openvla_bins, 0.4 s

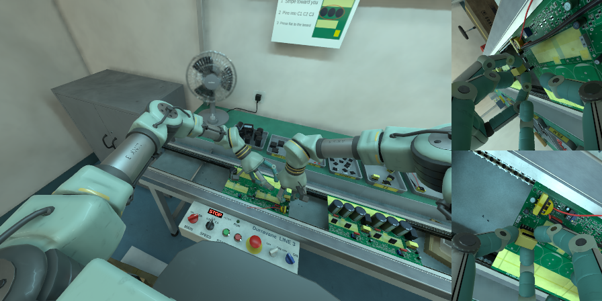R 235 176 655, 7 76 64, -91 -22 35, 19, tips 0 -19 146, 16 9 147, -13 8 146. L 175 130 665, 66 75 6, -55 42 73, 36, tips 0 26 146, 23 -13 147, -23 -13 147. Base. Head 22 42. Camera 679, 3 -73 -68

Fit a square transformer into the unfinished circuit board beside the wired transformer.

127 128 128 128 128 128 7 128 128 128 128 128 128 128 128 128 128 128 128 128 127 128 64 128 128 128 128 128 128 128 128 128 128 128 128 128 128
